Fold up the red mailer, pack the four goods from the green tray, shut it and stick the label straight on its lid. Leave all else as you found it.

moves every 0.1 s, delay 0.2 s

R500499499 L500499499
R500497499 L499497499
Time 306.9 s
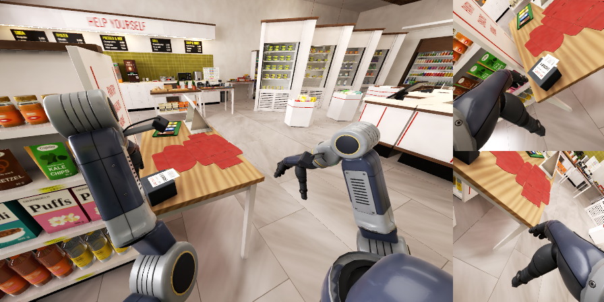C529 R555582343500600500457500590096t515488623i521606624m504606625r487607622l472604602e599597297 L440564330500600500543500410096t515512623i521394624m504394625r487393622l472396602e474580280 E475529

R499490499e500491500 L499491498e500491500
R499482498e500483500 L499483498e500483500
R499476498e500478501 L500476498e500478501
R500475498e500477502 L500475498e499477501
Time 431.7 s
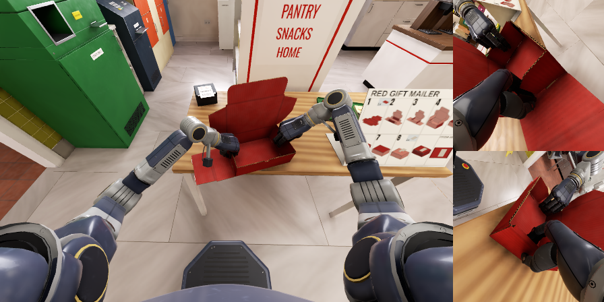C552 R564620356493597525404501471013t516537623i524565625m506565624r490542558l478541553e601595284 L505628344499598521401503483000t514461624i520448624m504449625r487450621l472449609e423606288 E500552

Rt502518494i498486496m499494498
Rt502519493m499493498
Rt502520492i497485495m500493497r500500499l500500499
hold
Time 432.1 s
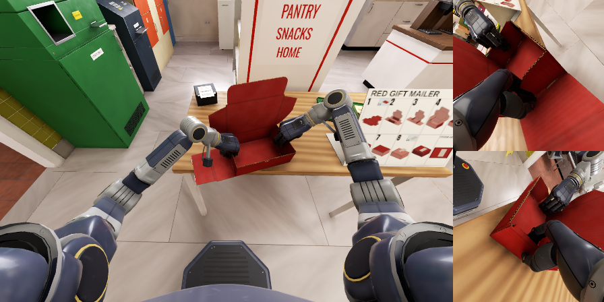C552 R564620356493597525404501471012t516537623i524564625m506564624r490543557l479541552e601595284 L505628344499598521401503483000t514461624i520448624m504449625r487450621l472449609e423606288 E500552

Rr500501499
R499498500
R499497500
R499497501
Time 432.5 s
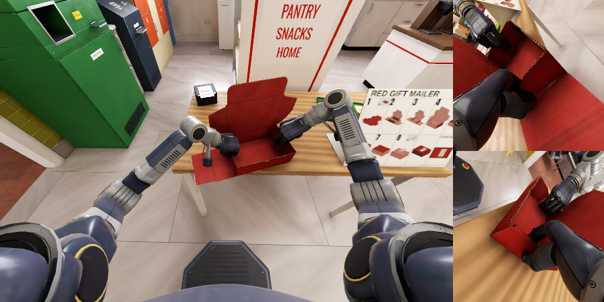C552 R564620356493597525404501471011t516537623i523564626m506563624r490543556l478541551e601594284 L505628344499598521401503483000t514461624i520448624m504449625r487450621l472449609e423606288 E500552

R499497501
hold
R499499500t503523489i498484494m499491496
Rt503526487i498482493m499489495
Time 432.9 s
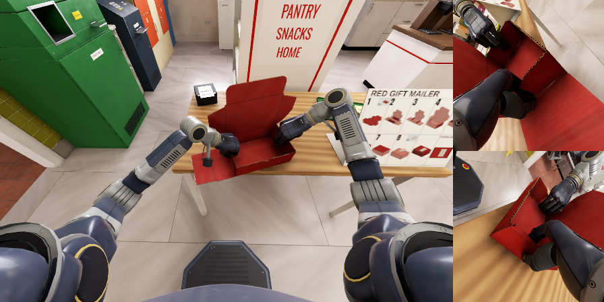C552 R564618356493597525404501471010t516538623i523564626m506563624r490543556l478541551e601594285 L505628344500598521401503483000t514461624i520448624m504449625r487450621l472449609e423606288 E500552

Rt504528486i498481493
Rm500489495
hold
hold
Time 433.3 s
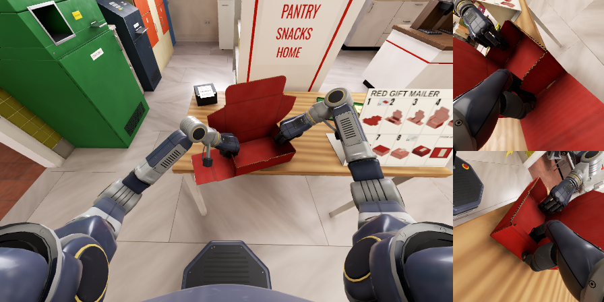C552 R564618356493597525404501471009t516539622i524563625m506563624r490543556l478541551e601594285 L505628344500598521401503483000t514461624i520448624m504449625r487450621l472449609e423606288 E500552

L498510499
R499500499500501500500 L498507499
R498499493500503500500 L498506499
R497499486500505500500
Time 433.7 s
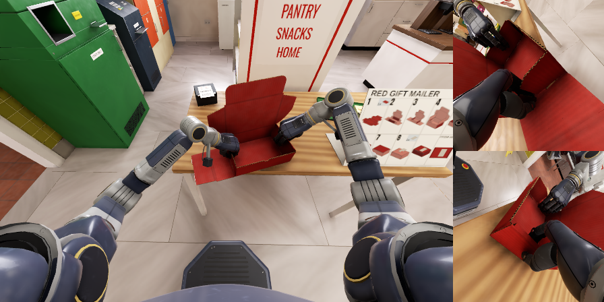C552 R564618356493597525404501471008t516539622i525563625m507562624r490543556l478541551e601594284 L505627344499598521401502484000t515461624i520448624m504449625r487450621l472449609e423606288 E500552

R497499483500507500500
R497500483500507500500
R496500483500507500500 L500506499
R495500483500507500500
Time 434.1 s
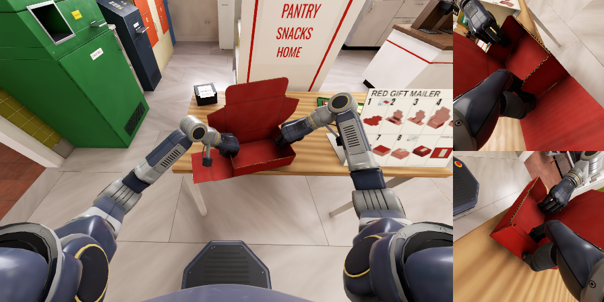C552 R563618350496596526402501481008t516539622i524562625m506562624r490543556l478541551e602599278 L505627344498598520401502484000t515462624i520449624m504449625r487450621l472449609e423605288 E500552

R495500483500507500500
R494501484500507500500
R494501484499506500500e500509486
R494500485499506500500 L500507500
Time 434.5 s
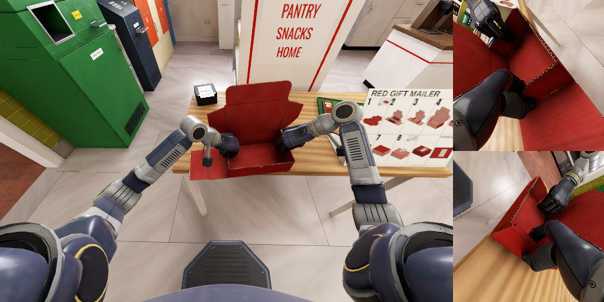C552 R562618343499596527400502492008t516539622i524562625m506562624r490543556l478541551e601605271 L505627343498598520401502484000t515462624i520449623m504449625r487450621l472449609e423605288 E500552

R495500490 L500510500
R496500496500501501500 L500512500i500501500m500503499
L500513500i500502500
hold
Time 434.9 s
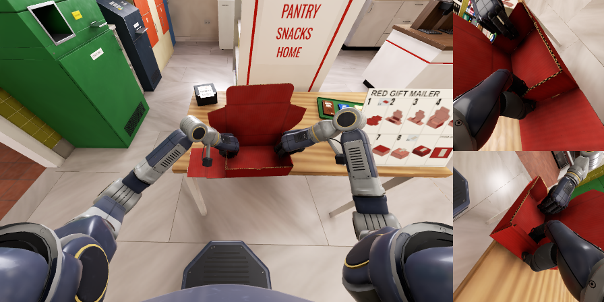C552 R561618339501596527400502498008t516539622i524562625m506562623r490543556l478541551e601607267 L505627344498598521401502484000t514463624i520450623m504449625r487449621l472449609e423606289 E500552

hold
R498501499499499503500
R498501499499499505500
R498500499500500506500
R498500499500500507500
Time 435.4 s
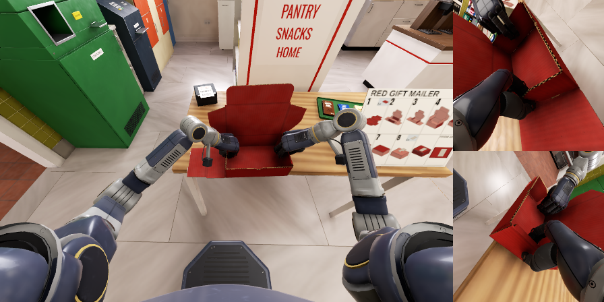C552 R561619339498596526400499498008t516539622i524562625m506562623r490543556l478541551e601608267 L505627344498598521401502484000t514463624i520451623m504450625r487449621l472449609e423606289 E500552

R498501500499499507500
R498501500499499507500
R498500500500500506500
R497500499500500505500
